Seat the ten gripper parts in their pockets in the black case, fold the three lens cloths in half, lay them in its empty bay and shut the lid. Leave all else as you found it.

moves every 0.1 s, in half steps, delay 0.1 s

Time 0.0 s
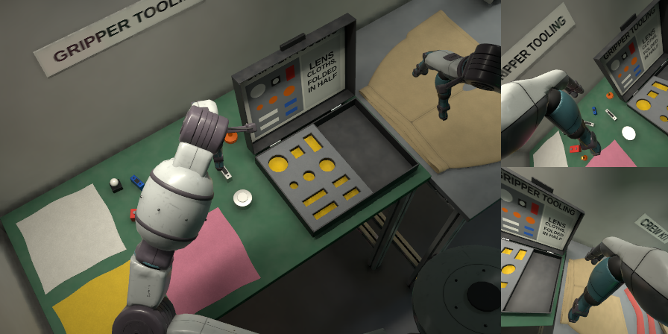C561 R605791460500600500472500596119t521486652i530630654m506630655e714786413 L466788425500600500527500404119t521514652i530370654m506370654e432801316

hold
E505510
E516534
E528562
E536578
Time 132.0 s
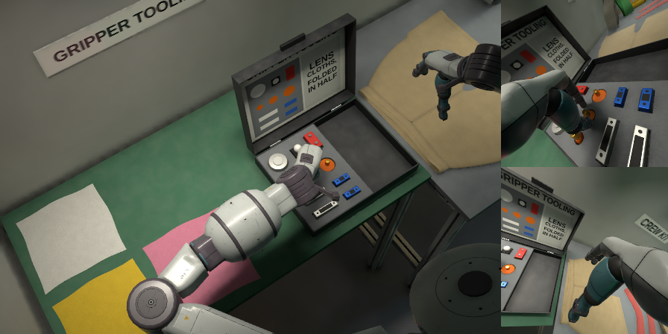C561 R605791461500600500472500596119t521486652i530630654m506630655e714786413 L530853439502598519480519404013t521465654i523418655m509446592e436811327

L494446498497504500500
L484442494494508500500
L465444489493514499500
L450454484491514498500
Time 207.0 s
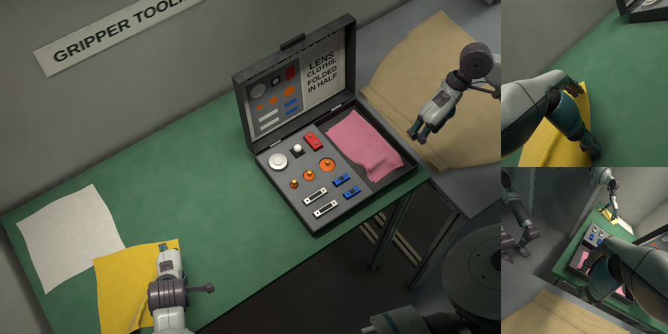C561 R617846465500600500417500444034t522530653i530585654m506585655e730813428 L437868365500600502532502405119t522514652i530371654m506370654e468814226

hold
hold
hold
hold
hold
hold
hold
Lm500501501
hold
hold
hold
hold
Lm501501500
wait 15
Lm501502501
hold
hold
hold
hold
hold
hold
Lm501501500
hold
hold
hold
hold
L500504500497502500500
L498506499497506500500
L497504497497510497500
L495504496497514497500
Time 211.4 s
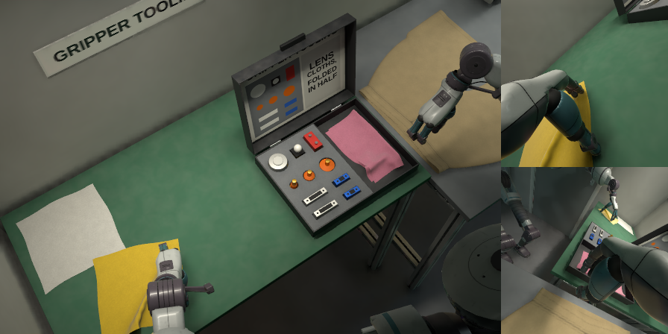C561 R617846465500600500417500444034t522530653i530585654m506585655e730813428 L436867364500600502528502404119t522514652i530371654m506369654e468814226

L494504498496516499500
L496506499496516499500
L496506499496516499500
L496506499497516497500
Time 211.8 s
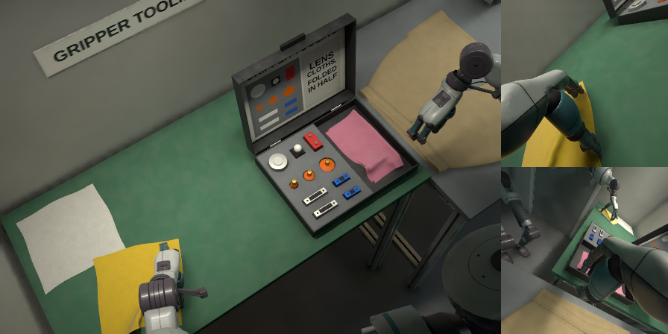C561 R617846465500600500417500444034t522530653i530585654m506585655e730813428 L435867364499600501519501402119t522514652i530371654m505370654e467814227

L494506500497516497500
L494506500497518497500
L497506500497516497500m503501501
L500506500498514499500
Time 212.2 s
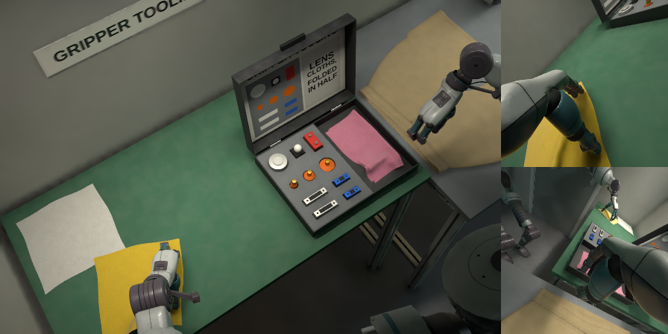C561 R617846465500600500417500444034t522530653i530585654m506585655e730813428 L433867364500600501508501400119t522514652i530371654m505370654e466815228

L500508500501510498500
L503508500504506498500
L503508500m502500500
L500506500
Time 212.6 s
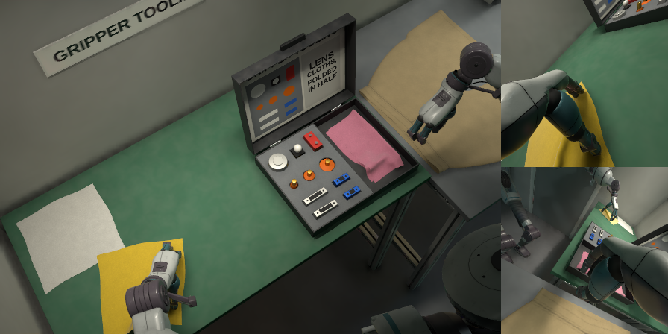C561 R617846465500600500417500444034t522530653i530585654m506585655e730813428 L434868364500600503504503400119t521515651i530371654m508371655e467815228

L497506500503500500500t500499501m499499500
L498506499503500500500t500498501
Lm498499500
hold
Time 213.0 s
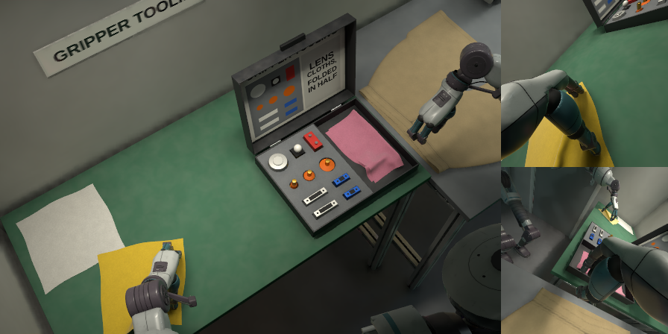C561 R617846465500600500417500444034t522530653i530585654m506585655e730813428 L434867364500600503504503400119t521514652i530371654m506370655e467815228

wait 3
Lt501499500
L499506502500500500500
hold
hold
L498508499m500499500
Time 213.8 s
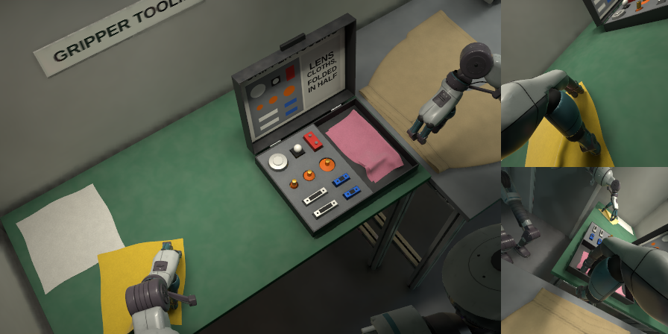C561 R617846465500600500417500444034t522530653i530585654m506585655e730813428 L434868364500600503504503400119t522514651i530371654m506370655e466815228

hold
Lt500498500
hold
Lt500497500
Lt501496501
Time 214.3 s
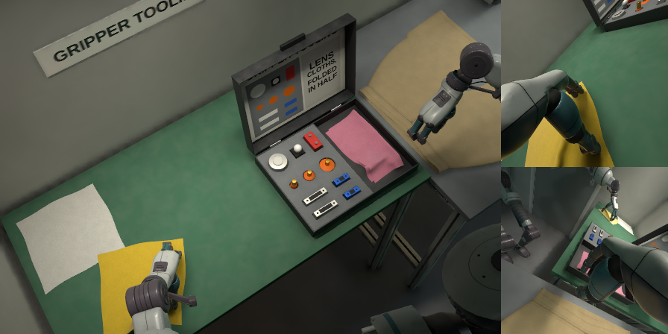C561 R617846464500600500417500444034t522530653i530585654m506585655e730813428 L434868363500600503504503400119t522514651i530371654m506369655e467815228

Lt501493502
Lt501494502m499500500
Lt501493502
hold
hold
Lt501495501
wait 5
Lm500501500
hold
hold
hold
Lt500496501
hold
hold
hold
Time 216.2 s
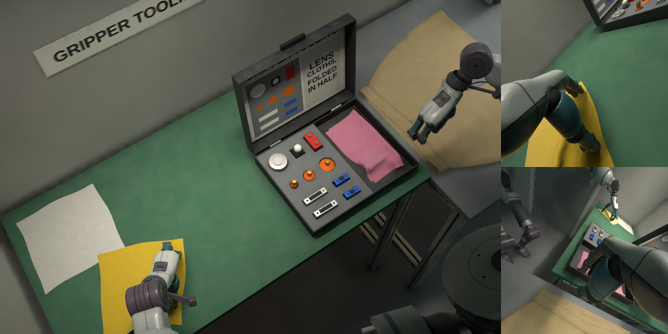C561 R617846465500600500417500444034t522530653i530585654m506585655e730813428 L434868364500600503504503400119t522512652i530371654m506370654e466815228

Lt500496501
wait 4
Lm499501501
L502506501503498500500
L503506503503494500500
L506508505500490500500t501496501
L510508506500488500500
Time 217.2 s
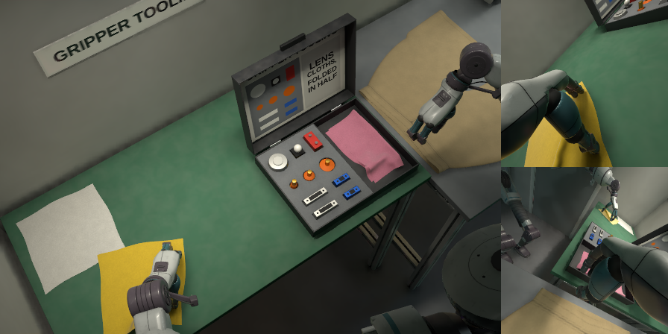C561 R617846464500600500417500444034t522530653i530585654m506585655e730813428 L435868364500600503509503400119t519512651i530371654m505371655e467814228

L512508507501488498500
L514508509501486498500t504497501m501499500
L515508510500486500500t506497501
L518506510500486500500
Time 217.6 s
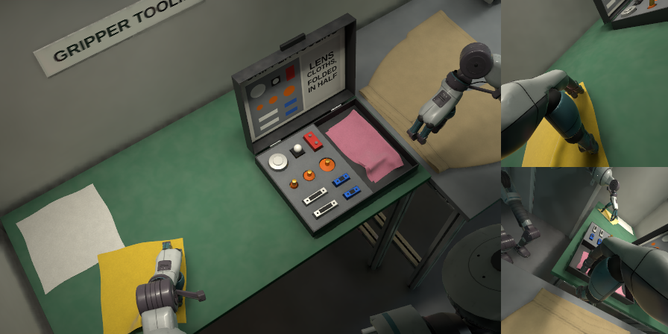C561 R617846464500600500417500444034t522530653i530585654m506585655e730813428 L437868365499600503518503402119t518511652i530371654m505371655e467813227

L519506511501486498500t507498501m502498500
L520506514501486498500t507498501
L518506513500486500500t508498501
L521506512502486501500m501499500
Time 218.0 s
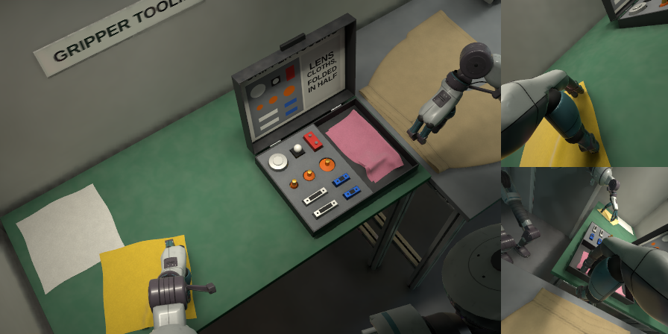C561 R617846465500600500417500444034t522530653i530585654m506585655e730813428 L441868368499600503527503404119t521511652i530371654m506370655e466812228

L521506512503488500500
L522506514501488498500
L521506515501488498500m499500500
L523506517503488500500t506498501
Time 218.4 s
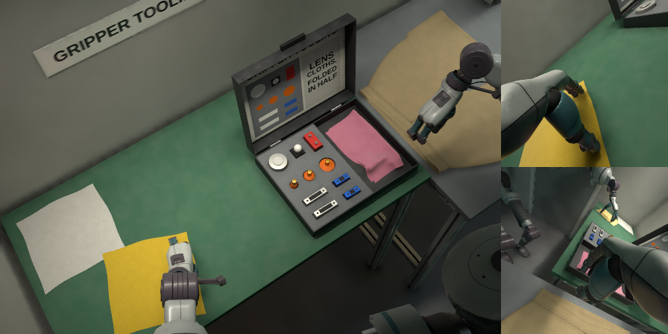C561 R617846464500600500417500444034t522530653i530585654m506585655e730813428 L445868370499600503535503406119t522511652i530371654m506369655e465812229

L526506516502490501500
L527506518500490500500
L527506520503490500500
L529506522503490500500t506498500m501501500
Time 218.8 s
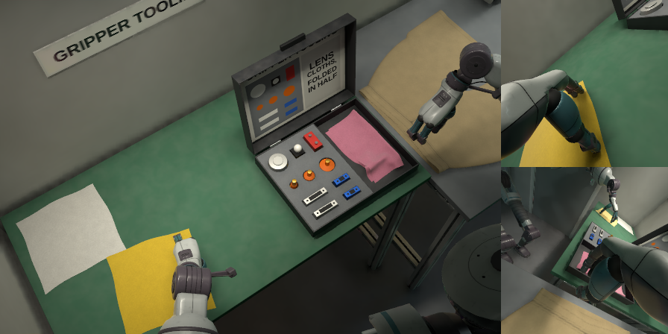C561 R617846464500600500417500444034t522530653i530585654m506585655e730813428 L449868373499600503540503409119t521512652i530371654m505369655e464811232

L529506522502490501500
L530506523502490501500
L532506524501490498500t506497501
L532506524503488500500
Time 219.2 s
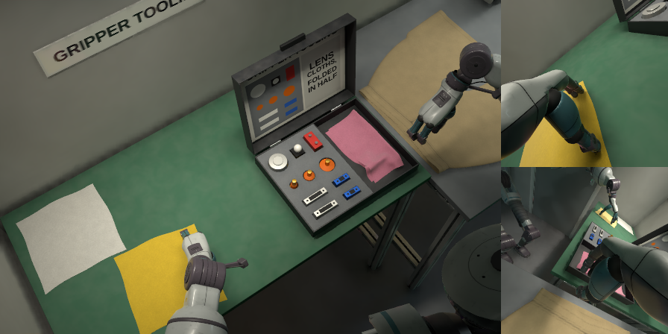C561 R617846464500600500417500444034t522530653i530585654m506585655e730813428 L455868377499600502546503411119t524510652i530371654m505370654e461811237

L527506520502490501500t503498501m501500500
L521506515502494501500
L514506509t503498500
hold
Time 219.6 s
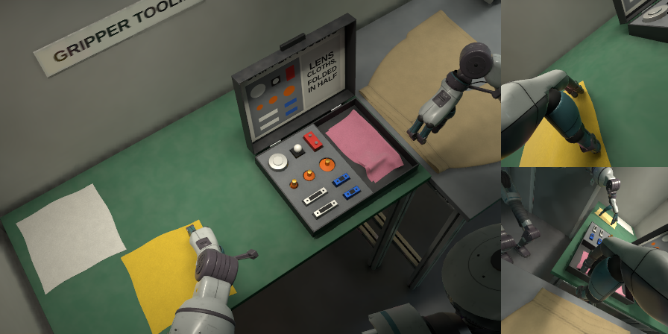C561 R617846465500600500417500444034t522530653i530585654m506585655e730813428 L459868380499600502550503413119t521511652i530371654m506370654e459811241

L503506503
Lt505498501
Lt505498500
hold
hold
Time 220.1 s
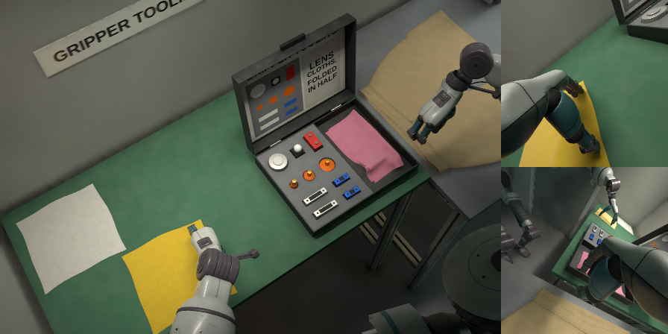C561 R617846464500600500417500444034t522530653i530585654m506585655e730813428 L459868380499600503550503413119t522512651i530371654m506370654e459811241

hold
Lt504498501
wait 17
Lm500499501
hold
hold
L500506503500498500500m500499500
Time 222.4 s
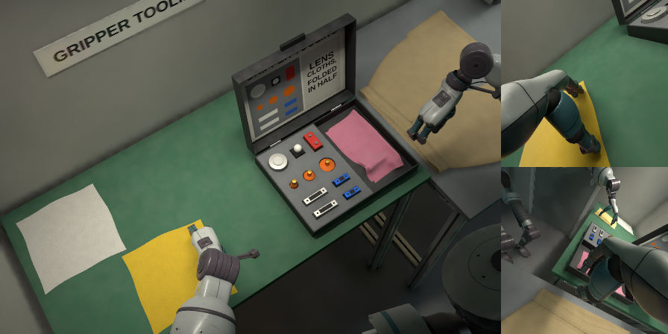C561 R617846464500600500417500444034t522530653i530585654m506585655e730813428 L459868380498600503550503413119t522511651i530371654m506370655e459811241

L508506506500496500500
L515508513500494500500m500499499
L524508518501492498500
L529506522503492500500
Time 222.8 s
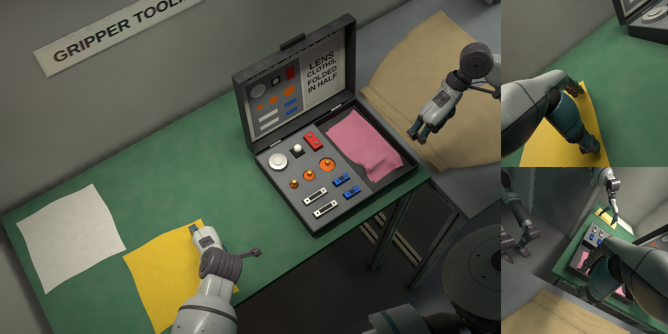C561 R617846464500600500417500444034t522530653i530585654m506585655e730813428 L461868382498600502552503415119t521511651i530371654m505369654e457811244

L532506524502490501500
L533506526502490501500m501501500
L533506526
L533506523503496500500
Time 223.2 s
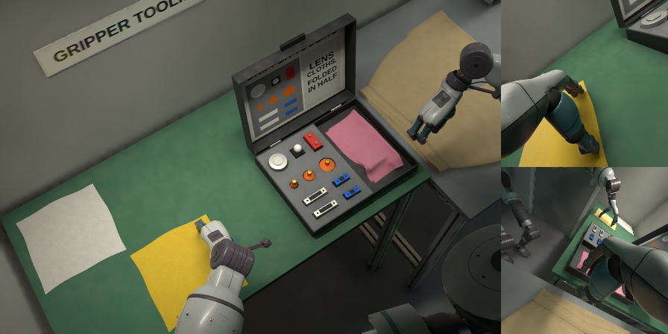C561 R617846465500600500417500444034t522530653i530585654m506585655e730813428 L468868387499600502557503418119t520511651i530371654m506369654e454811251

L533506523
L532506524502496501500m501501501
L532506524
L532506524
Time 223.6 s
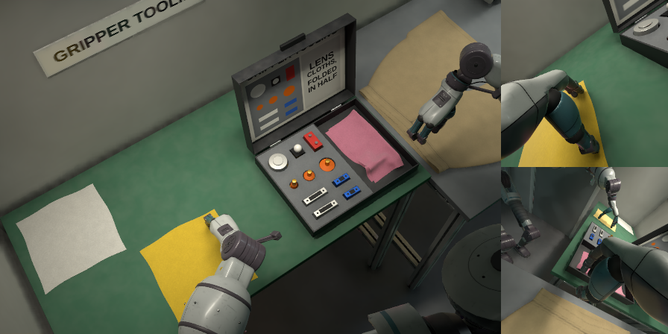C561 R617846464500600500417500444034t522530653i530585654m506585655e730813428 L474868391498600502558503419119t521511651i530371654m506369654e451812258

L532506524502498501500
L532506524m501502500
L535506524
L533506523503498500500
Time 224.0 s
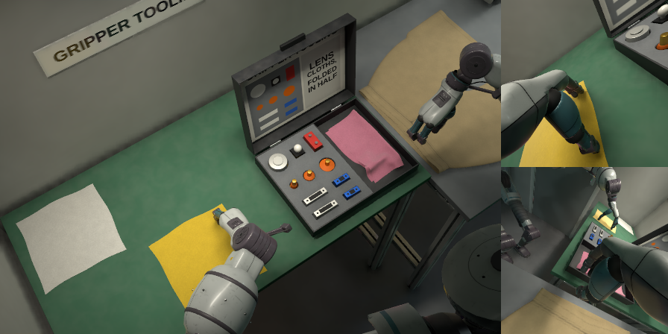C561 R617846464500600500417500444034t522530653i530585654m506585655e730813428 L480868396498600502559503419119t521511651i530371654m506370655e449812266

L526506519
L517506514502498501500
L511506509
hold
